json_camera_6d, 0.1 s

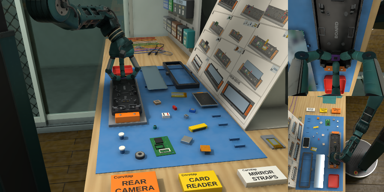R -80 -66 972, 3 92 39, -93 -12 36, 21, tips 0 -22 137, 18 10 137, -11 7 134. Base. Camera 370, -2 -91 -41
{"arm": {"position": [-0.080, -0.066, 0.972], "rotation": [-0.375, 0.378, -0.847, -0.926, -0.119, 0.357], "gripper": 0.021, "thumb": [0.000, -0.022, 0.137], "index": [0.018, 0.010, 0.137], "middle": [-0.011, 0.007, 0.134]}, "base": [0.000, 0.000, 0.000]}

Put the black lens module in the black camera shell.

{"arm": {"position": [-0.080, -0.068, 0.971], "rotation": [-0.375, 0.378, -0.846, -0.926, -0.119, 0.358], "gripper": 0.026, "thumb": [0.000, -0.025, 0.137], "index": [0.021, 0.012, 0.137], "middle": [-0.014, 0.009, 0.134]}, "base": [0.000, 0.000, 0.000]}
